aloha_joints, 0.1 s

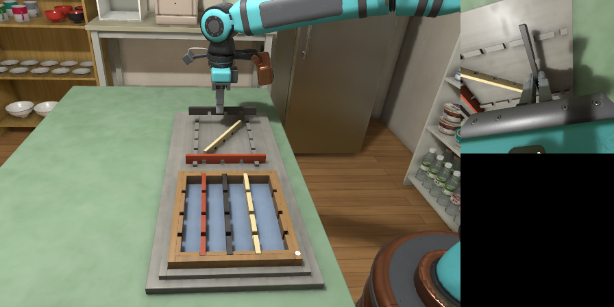R joints 4 16 90 0 74 155, 808 -56 867, 0 0 -100, 36 -93 0, 7. Camera 544 765 1264, 23 -81 -53, -96 -29 4
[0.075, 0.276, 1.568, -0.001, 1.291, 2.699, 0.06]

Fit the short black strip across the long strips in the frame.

[0.042, 0.253, 1.559, -0.005, 1.333, 2.495, 0.00]
